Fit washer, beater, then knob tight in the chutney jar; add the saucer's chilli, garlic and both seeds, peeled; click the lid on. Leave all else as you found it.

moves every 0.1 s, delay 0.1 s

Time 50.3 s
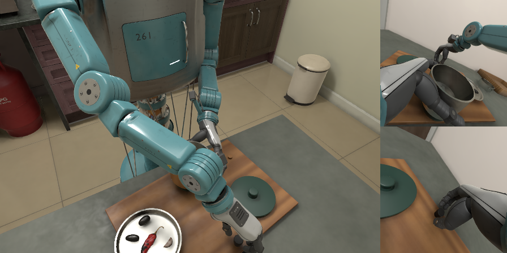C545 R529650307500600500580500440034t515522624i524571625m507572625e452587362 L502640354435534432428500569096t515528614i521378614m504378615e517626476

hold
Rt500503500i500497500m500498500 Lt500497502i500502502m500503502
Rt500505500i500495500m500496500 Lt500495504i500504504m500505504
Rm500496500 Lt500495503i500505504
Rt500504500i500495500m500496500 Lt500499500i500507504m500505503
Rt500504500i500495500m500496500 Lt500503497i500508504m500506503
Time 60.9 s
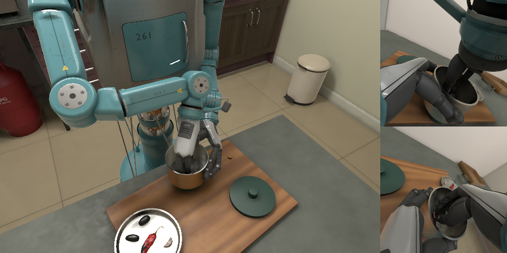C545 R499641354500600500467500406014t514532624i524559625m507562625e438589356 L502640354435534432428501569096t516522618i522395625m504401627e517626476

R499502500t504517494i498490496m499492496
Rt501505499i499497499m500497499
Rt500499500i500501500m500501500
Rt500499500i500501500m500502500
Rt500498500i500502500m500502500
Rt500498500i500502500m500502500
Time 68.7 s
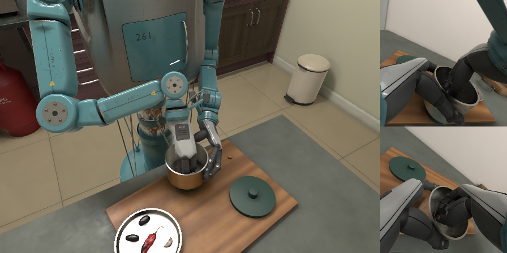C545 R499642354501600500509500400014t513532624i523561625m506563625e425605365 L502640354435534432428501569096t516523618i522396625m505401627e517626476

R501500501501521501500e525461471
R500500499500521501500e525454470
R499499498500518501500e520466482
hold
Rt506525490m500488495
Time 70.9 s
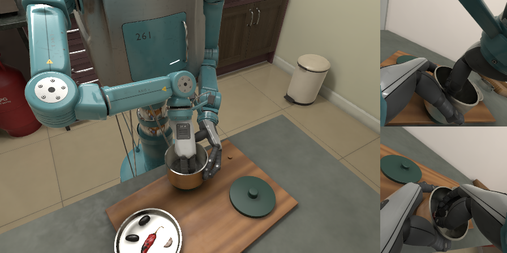C545 R499642354500600500516500401027t514525624i524568625m507567626e431582350 L502640354435534432428501569096t516523618i522396625m505401627e517626476

R500500500500446500500
R500500500500446500500e463474489
R500500500501446500500m500502500
R500499499501449499500e484467492
R500499499501457499500
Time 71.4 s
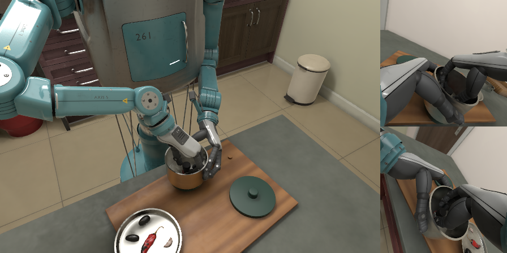C545 R498642354499600500591501459027t515526624i524568625m507567625e412570344 L502640354435534432428501569096t516523618i522396625m505401627e517626476

R501499500501463499500
R501499500501468500500
R501499498500475500500e525465499
R502499497499481500500e514484500
R502499499500483500500 Lt497487504
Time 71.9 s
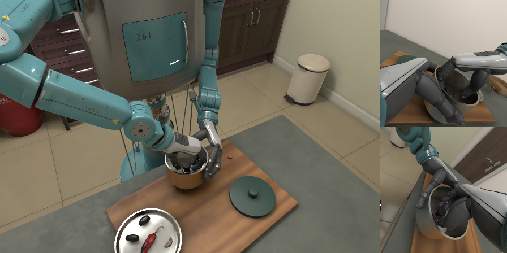C545 R498642354499600500598501518027t515526624i524568625m506568625e417551341 L502640354435534432428501569096t516523618i522396625m505401627e517626476

R502500501501482500500
R501500501501482500500m500502500e490529502
R501500501500480500500e493531503
R501500501500468500500e504537506
R500501500500456501500
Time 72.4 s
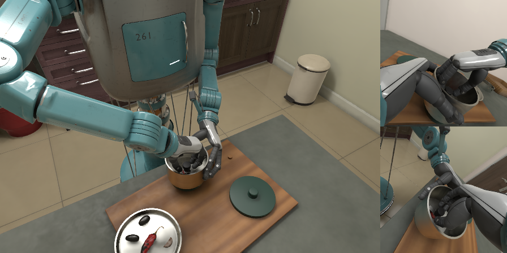C545 R499641353500600499586500551027t515526624i524568625m506567625e415561342 L502640354435534432428501569096t515523618i522396625m505401627e517627476

R500500501500449501500m500503500
R501500501500446501500
R501500501500445501500
R500500502500445501500m500501501e555500516
R500501502500446501500
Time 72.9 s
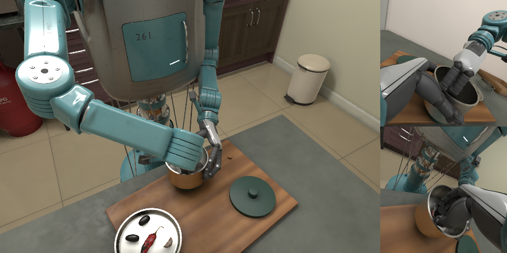C545 R499641353501600500508500600027t515526624i524568625m506569625e434571347 L502640354435534432428501569096t515523618i522396625m505401627e517626476

R500500501500446501500
R499500501499446501500e542495522
R499500500499445501500e531498520
R499500500499445501500m500499499e519505515
R500500501499449501500e509508509
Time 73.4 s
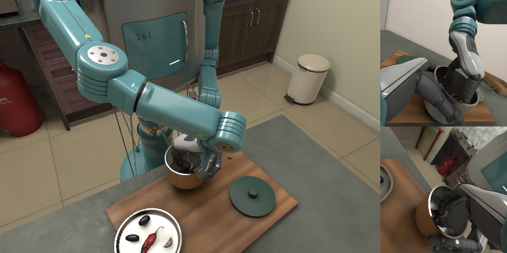C545 R499641353501600501420501560028t515526624i524568625m506569626e457570357 L502640354435534432428501569096t515523618i522396625m505401627e517626476

R500500500499467501500
R500500500499487501500
hold
Rt500501500i500498500m500499500
Rt500504500i500496500m500496500
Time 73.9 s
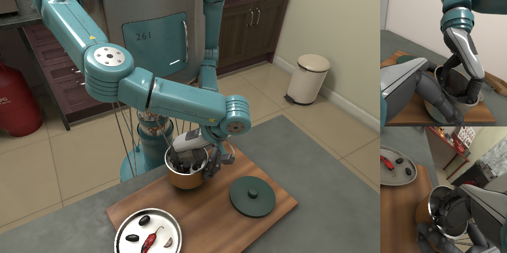C545 R499641354500600500403500523027t515526624i524568625m506568625e459572360 L502640354435534432428501569096t515523618i521396625m505401627e517626476

Ri500496500
Ri500496500m500496500
Rt500503500i500495500m500496500
Ri499500500m500501500
Rt500503500
Rt500506499i499495499m500496499
Rt501515495i499489497m500491497
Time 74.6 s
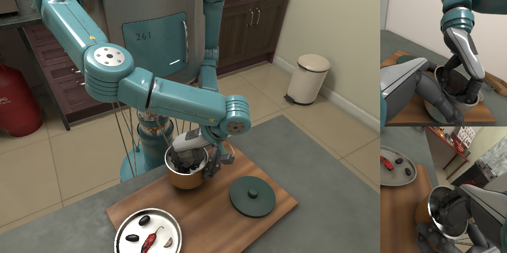C545 R499641354500600500403500524019t515531624i524565625m506565625e459572360 L502640354435534432428501569096t515523618i521396625m505401627e517626476

Rt502523491i498485495m499487495
R500501500500502500500
R500500499500520500500t503523491i497486495m499488495
R500500500500541500500
R500500500500551500500
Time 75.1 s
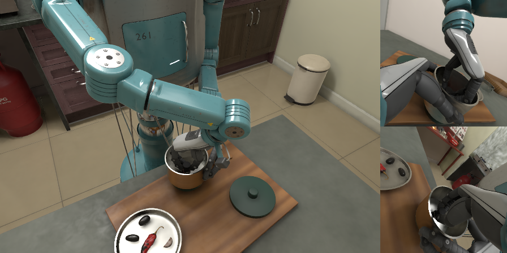C545 R499641353500600500410500543014t515533624i524562625m505562625e459572360 L502640354435534432428501569096t515523618i521396625m505401627e517626476

R500500500500553499500
R500500500500554499500e466507481
R500500500501554500500
R500500500501553500500 Lt499487504i499518504
R500500500500553500500e446509484
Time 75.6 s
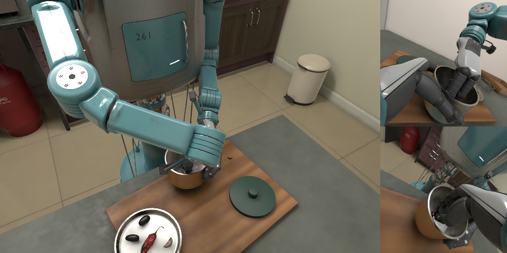C545 R499641353500600500488500599014t516533624i524562625m505561624e444577353 L502640354435534432428501569096t515523618i521396625m505401627e517626476

R500500500500554500500t500523491
R500500500500554500500
R500500500500552499500e451502497
R501500500500549499500
R501501500501547499500
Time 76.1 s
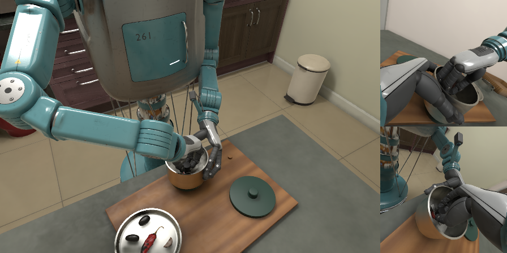C545 R498641353499600499576501565014t516533624i524562625m505561624e416581347 L502640354435534432428501569096t516523618i522396625m505401627e517627476

R501501500501545499500e474503503
R501500501500543500500
R501500501500543500500
R501501500501543499500
R501500500500546499500
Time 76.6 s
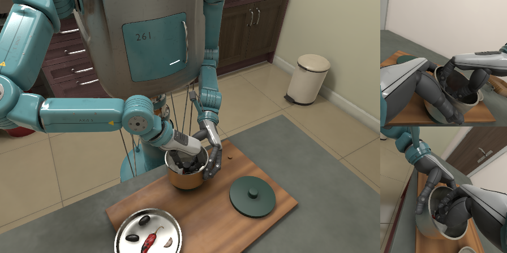C545 R498642354499600500599501489014t515533624i523561625m505561624e403583349 L502640354435534432428501569096t516523618i522396625m505401627e517627476

R502500500500551500500
R502500499500554500500
R501500499500555500500
R501500499499555501500
R501500499499554501500e548521522
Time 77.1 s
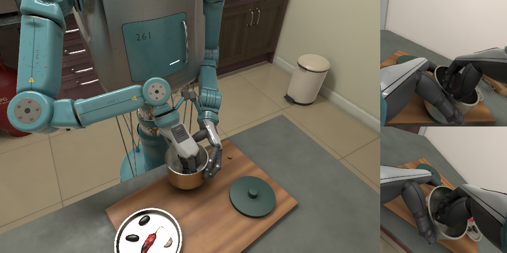C545 R499642354501600501548500413014t514532624i523561625m505561625e412599358 L502640354435534432428501569096t516523618i522396625m505401627e517627476

R501500500500545501500
R501500500500532501500e530505512
R502500501500523501500e525483491
R501500501500521501500e525459471
R500500500500521501500e526455472
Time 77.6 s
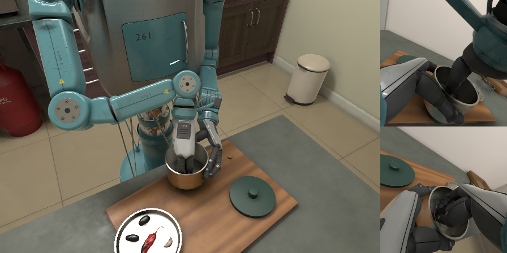C545 R499642354501600500484500401014t513533624i523561625m505562625e431602364 L503640354435534432428501569096t516523618i522396625m505401627e517626476

R499500499501516502500e520470485
R499500499501508502500
hold
hold
Rt502517494i499491497m500492497
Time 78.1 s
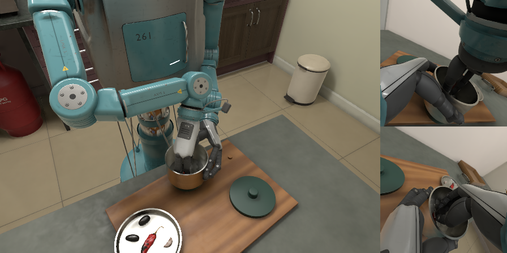C545 R499642354500600500466500406014t513533624i523561625m505562625e438590357 L503640354435534432428501569096t516523618i522396625m505401627e517627476

R500500500500500500500t500505498i500497499m500498499
Rt500499500i500501500m500501500
Rt500499500i499502500m500502500
Rt500499500i499502500m500502500
Rt500498500i500502500m500502500
Rt500497500i500504500m500504500
Rt500497500i500503500m500503500
Rt501497500m500501500
Rm501500500
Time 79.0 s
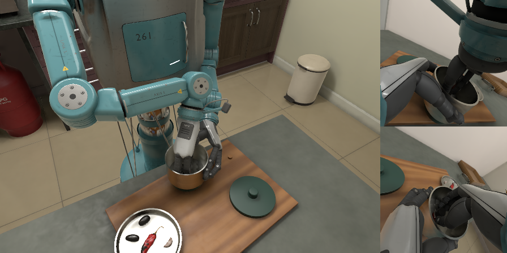C545 R499642354500600500466500406025t513527624i523567625m505567625e438590357 L502640354435534432428501569096t516523618i522396625m505401627e517627476

R500500500500495500500e498493495
R500500500500475500500e486479483
R499500499500456500500t501500500i500501500
R498500500500448500500m500501500
R499499500500447500500
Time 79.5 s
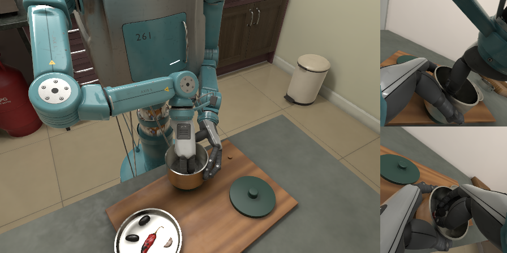C545 R499642354500600500510500401026t514526624i523567625m506567625e432583351 L502640354435534432428501569096t516523618i522396625m505401627e517627476

R500500500501446500500
R500500499501446500500m500501501e461474489
R500499499500446500500
R500499500501448500500e480468492
R500500500501455499500m501501500
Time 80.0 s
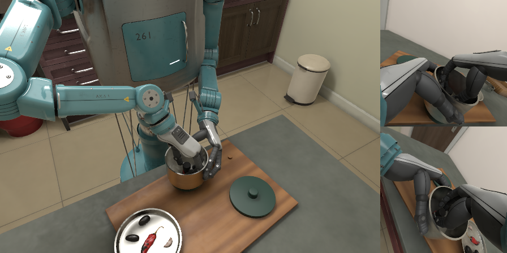C545 R499642354499600499589501455027t514526624i523568625m506568626e412571344 L502640354435534432428501569096t516523618i522396625m505401627e517626476

R500499499501463499500e507465494
R500500500501467500500
R501499498501473500500e526462498
R501499497500479499500e518478500
R501499498499483499500m499500500
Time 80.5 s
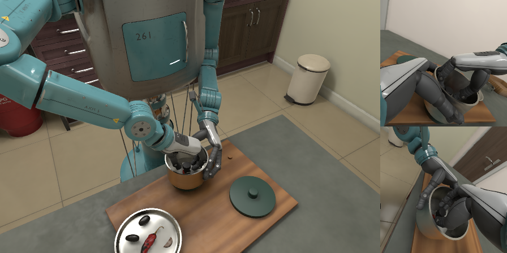C545 R498642354499600500599501516027t514526624i523568625m507568625e417552341 L502640354435534432428501569096t516523618i522396625m505401627e517626476

R501500500500483500500
R501500502501482500500e489531501
R501500502501481500500m500501500e492531502
R501500501500472501500e500536505
R500500500499459501500
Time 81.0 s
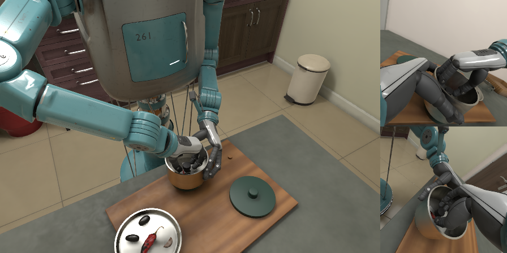C545 R499641353500600500588500548026t514526624i523568625m506566625e415560342 L502640354435534432428501569096t516523618i522396625m505401627e517627476

R500500501500450500500m501503500
R501500501500447500500
R500501501500446501500
R500500501500445501500
R500500501500445501500e555497519
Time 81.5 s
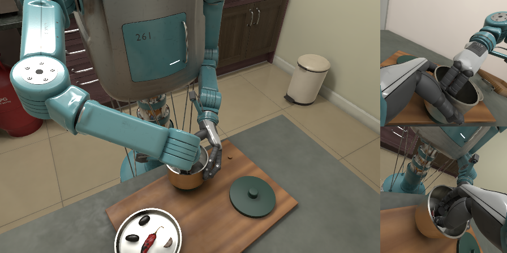C545 R499642353501600500514500599027t514526624i523568625m507568625e432571346 L502640354435534432428501569096t516523618i522396625m505401627e517627476

R500500501499446501500
R500500501499446501500
R499500501499446501500
R499500500499445501500m499500500e523502517
R499500500498446501500e512506511
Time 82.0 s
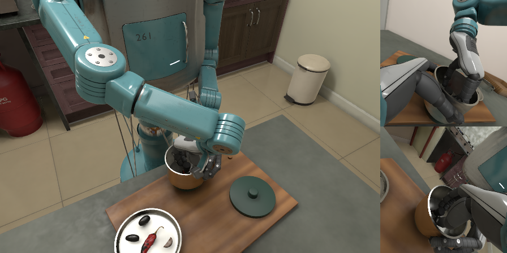C545 R499641354501600501424500565027t514526624i523568625m507568625e456570357 L502640354435534432428501569096t516523618i522396625m505401627e517627476

R500500500499460501500
R500500499499481501500
hold
Rt501499500m501500500
Rt501503500i500496500m501496500
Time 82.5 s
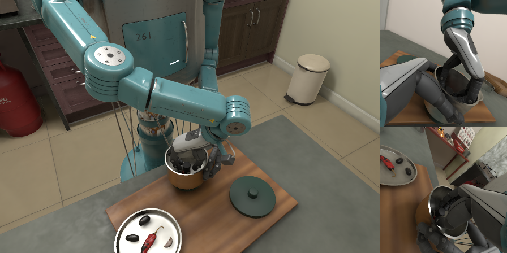C545 R499641353500600500403500523027t514526624i523568625m506568625e459571360 L502640354435534432428501569096t516523618i522396625m505401627e517626476

hold
Ri500495500m500495500
Rt500503501i500495500m500495500
Ri501500500m500501500
Rt500503501i500501500m500501500
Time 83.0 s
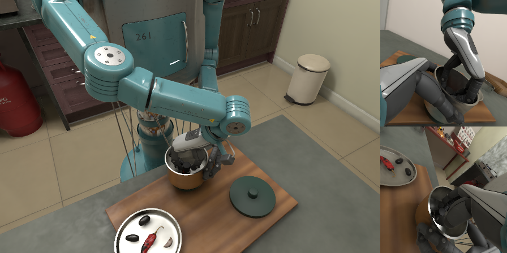C545 R499641353500600500403500524019t515530624i524563626m507564626e459571360 L502640354435534432428501569096t516523618i522396625m505401627e517626476

Rt500505500
R500501500t500506500
Rt500507498i499495499m500496499
Rt501515494i499490497m499491496
Rt502524490i498486496m499487495
Rt502525490i498487496m499488495
R500500500500513500500i498487496
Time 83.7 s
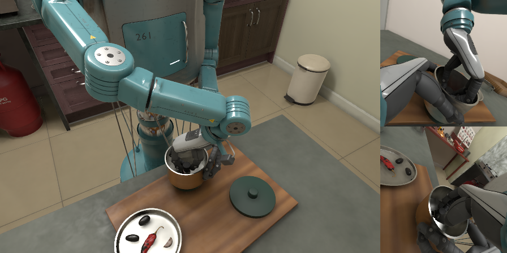C545 R499642353500600500403500524014t515533624i524562625m506563625e459571360 L502640354435534432428501569096t516523618i522396625m505401627e517626476

R500500500500533500500t503525490
R499500500500546500500
R499500500500550500500 Lt498487503i499517503m499509500
R500500500500550500500
R500500501500549500500e465507482
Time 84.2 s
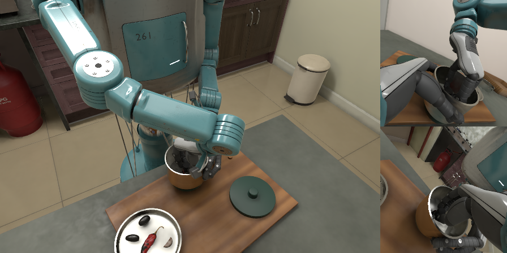C545 R499642353500600500441500581014t515533624i524562625m506563625e455575358 L502640354435534432428501569096t516523618i522396625m505401627e517626476

R500500501500550499500
R500500501500550499500
R500500501501550500500
R500500500501550500500e450506491
R500500500500550500500
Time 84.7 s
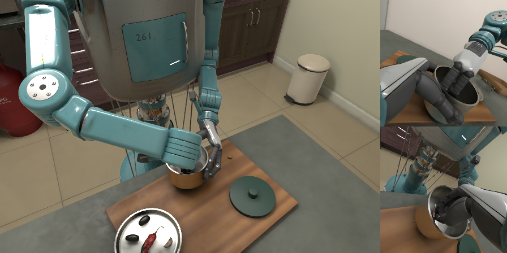C545 R499642353500600500530500595014t516533624i524562625m506562625e432580349 L502640354435534432428501569096t516523617i522396625m505401627e517627476

R500500501500550500500
R501500501500549499500
R501500501500547499500
R501500501501545499500e473507506
R502500501501545499500e480527516
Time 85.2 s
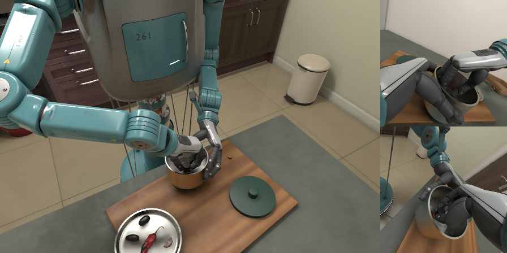C545 R498642354499600499593501536014t516533624i524562625m506562625e408581348 L503640354435534432428501569096t516523617i522396625m505401627e517627476

R502499500501541499500e487533519
R502499499500524499500
R502499499500508500500
hold
hold
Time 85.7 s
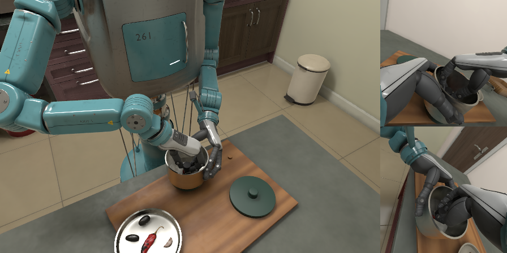C545 R498642354500600500599500490014t515533624i524562625m506562625e402590354 L503640354435534432428501569096t516523617i522396625m505401627e517627476

R501500500500520500500
R501500500500540501500
R501500500500548501500
R502500499500549500500
R502500499499549500500t502526489m500491496
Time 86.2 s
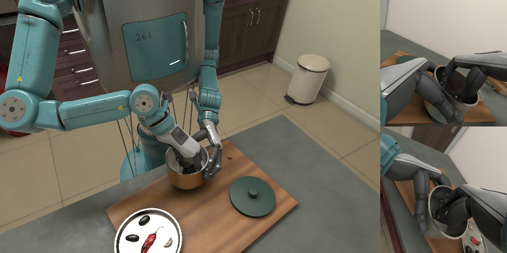C545 R499642354500600501579500439014t515533624i524562625m506562625e405598358 L503640354435534432428501569096t516523617i522396625m505401627e517627476

R501500499499549501500
R501500499500550501500
R501500499500547501500e544513521
R500499499500534501500
R500499499500521501500
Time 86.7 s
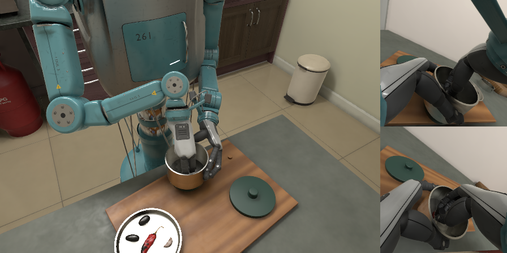C545 R499642354501600500505500400014t514533624i524561625m506563625e424610370 L503640354435534432428501569096t516523617i522396625m505401627e517627476

R505497500499513500500e518511522
R504498500499511500500e523526555
R499500500500512501500e522523554
R497500500501513502500t507525490m500489496e519509532
R499500499501512502500e518502521
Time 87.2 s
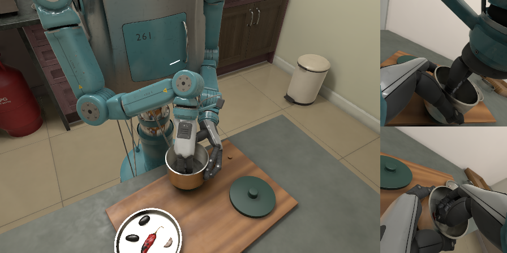C545 R499642354501600500479500402014t512533624i524561625m506563625e435618388 L503640354435534432428501569096t516523617i522396625m504401627e517627476

R500500499500511501500e517500520
R500500501500508501500
hold
hold
Rt505521493i498491497m499492497
